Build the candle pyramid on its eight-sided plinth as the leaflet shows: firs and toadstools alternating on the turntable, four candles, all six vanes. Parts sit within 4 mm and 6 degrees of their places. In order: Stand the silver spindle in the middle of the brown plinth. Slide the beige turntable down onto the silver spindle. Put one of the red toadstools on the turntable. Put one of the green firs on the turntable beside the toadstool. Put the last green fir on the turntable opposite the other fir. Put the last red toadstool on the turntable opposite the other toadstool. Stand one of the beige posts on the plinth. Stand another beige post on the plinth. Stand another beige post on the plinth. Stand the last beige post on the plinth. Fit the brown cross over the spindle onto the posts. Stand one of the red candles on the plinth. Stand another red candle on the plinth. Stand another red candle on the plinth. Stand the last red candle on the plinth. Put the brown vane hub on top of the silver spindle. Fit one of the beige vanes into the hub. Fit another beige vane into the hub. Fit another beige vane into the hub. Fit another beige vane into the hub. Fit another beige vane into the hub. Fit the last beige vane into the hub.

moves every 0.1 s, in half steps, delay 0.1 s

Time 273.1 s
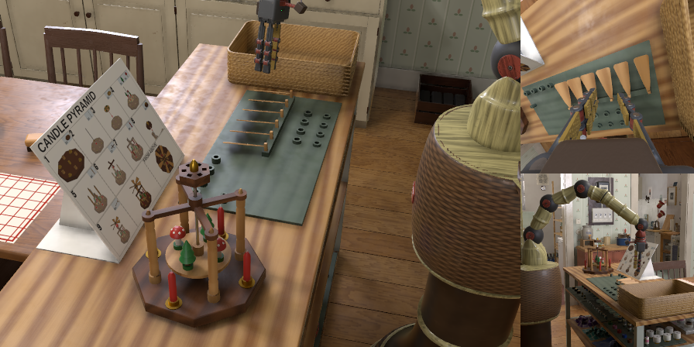C535 R508682652490597479550523583043e581561605

R532550578498456501500
R530556572498460501500
R524558557498468501500
R518558539498476501500
R511546519501486502500
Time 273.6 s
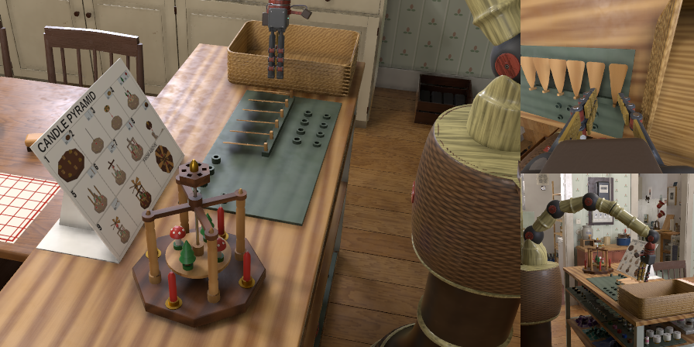C535 R515699674499596473513527595043e578580622

R505532507503494500500
R503516500
R503508498
hold
R500498497
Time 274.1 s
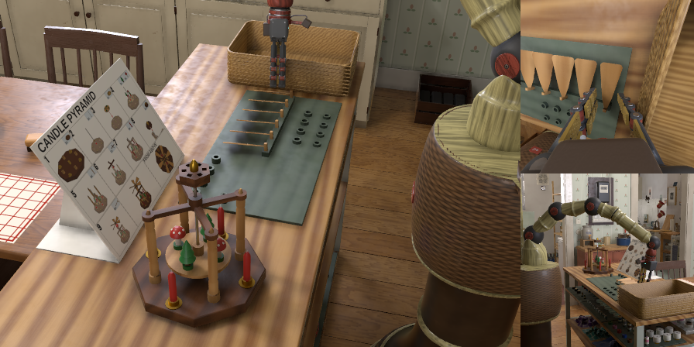C535 R516706676500596473509527596043e576587625

hold
hold
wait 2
R502496496
R501496492
hold
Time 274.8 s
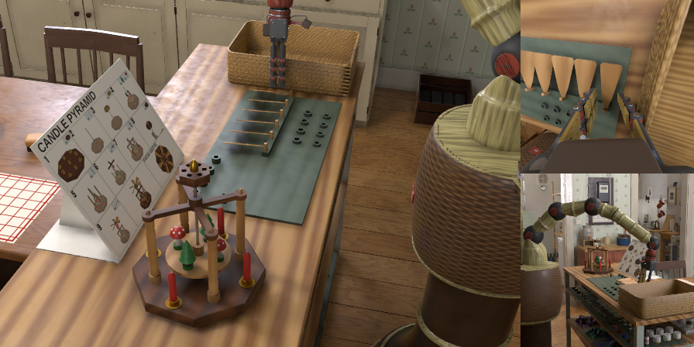C535 R516706676500596473509527596043e576587625

R501494494
hold
hold
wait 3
R502508499
R500520500498500501500
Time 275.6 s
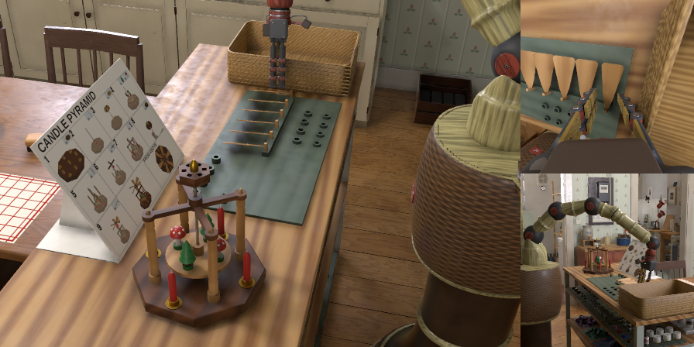C535 R516706676500596473509527596043e576586625

R499530498
R498530497
R500522493
R503510493
hold
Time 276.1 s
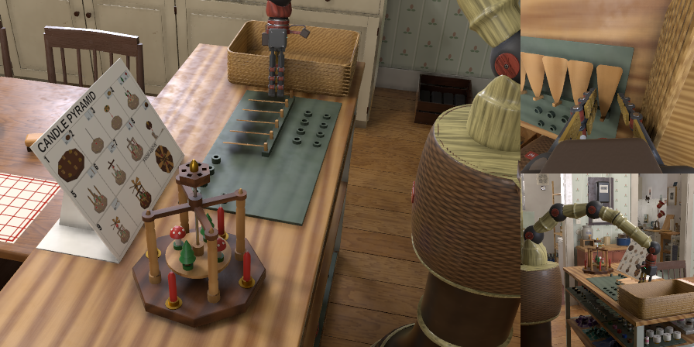C535 R515714676499596472509528596043e575592627

hold
hold
R500496497500500500460
R500496497500500500460
R500496497500500500460
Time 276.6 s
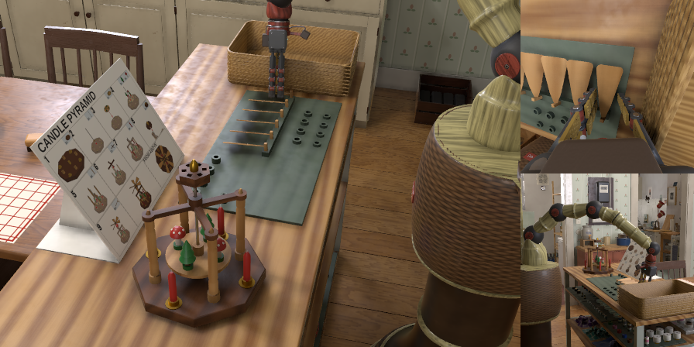C535 R515714675499596472509528596043e575592627

hold
R503496498500500500462
hold
hold
hold
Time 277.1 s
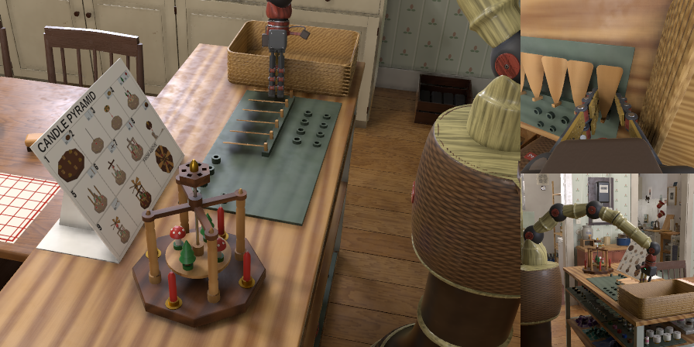C535 R515714675499596472509528596031e575592627

hold
R502496499501500502500
hold
hold
R503494498502500503500
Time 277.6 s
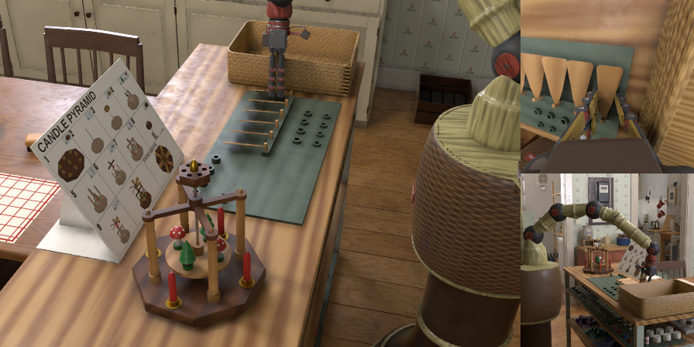C535 R515714675499596472509528596031e575592627

R503490498505500507500
R504486495505498507500
R504478495503498505500
R502468496
R502460499
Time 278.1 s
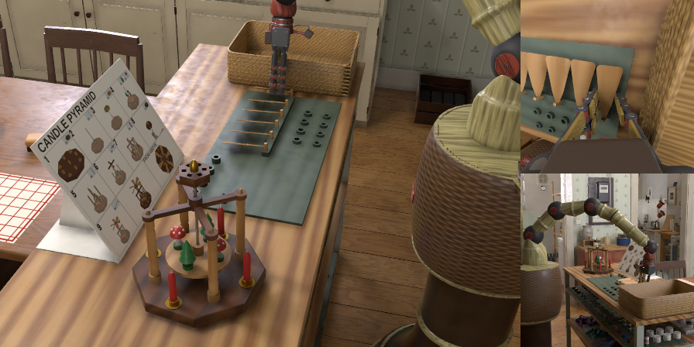C535 R516711675494597475508525596031e577587625

R502466499500500500500
R500476497
R500486497
hold
hold
